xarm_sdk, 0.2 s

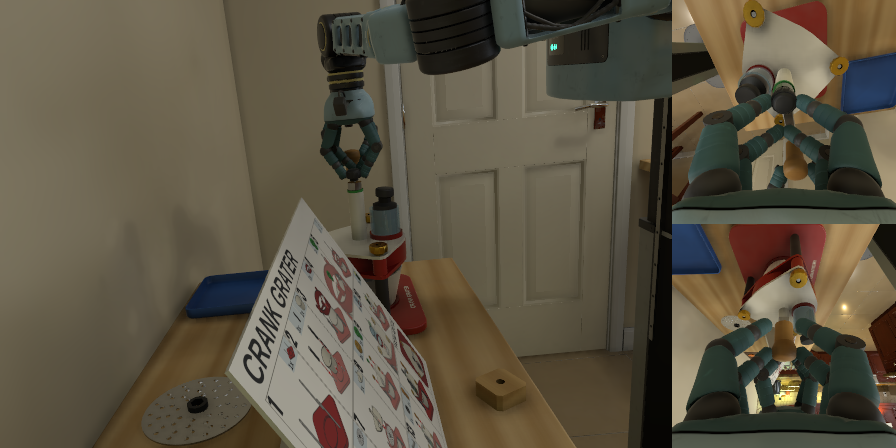R 459 -171 269, 1 53 -85, -100 2 0, 23, tips 19 -20 131, 19 20 131, -19 20 131, -19 -20 131. L 458 -83 258, -1 0 -100, 98 -20 -1, 21, tips 19 18 130, 19 -19 131, -19 -6 127, -19 6 127. Base. Camera 485 810 414, 2 -96 -27, -99 1 -10
right.set_servo_cartesian([459.2, -170.6, 269.3, 180.0, 32.0, -91.2])
right.set_gripper_position(177)
right.move_thumb(18.6, -19.7, 131.3)
right.move_index(18.6, 19.7, 131.2)
right.move_middle(-18.6, 20.2, 131.1)
right.move_ring(-18.6, -20.1, 131.1)
left.set_servo_cartesian([457.9, -82.7, 258.0, -179.6, 0.0, 78.2])
left.set_gripper_position(157)
left.move_thumb(18.9, 18.3, 130.3)
left.move_index(18.6, -18.6, 130.9)
left.move_middle(-18.6, -5.9, 127.3)
left.move_ring(-18.6, 5.9, 127.3)
base.move(0.0, 0.0, 0.0)

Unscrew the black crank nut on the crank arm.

right.set_servo_cartesian([459.3, -170.5, 269.4, 180.0, 32.0, -91.1])
right.set_gripper_position(178)
right.move_thumb(18.6, -19.9, 131.3)
right.move_index(18.6, 20.4, 131.0)
right.move_middle(-18.6, 1.2, 124.1)
right.move_ring(-18.6, -0.5, 123.2)
left.set_servo_cartesian([470.1, -80.4, 258.3, -179.6, -0.1, 117.2])
left.set_gripper_position(44)
left.move_thumb(19.0, 5.9, 125.7)
left.move_index(18.6, 1.3, 122.9)
left.move_middle(-18.6, 1.9, 123.6)
left.move_ring(-18.6, -2.8, 123.6)
base.move(0.0, 0.1, 0.0)
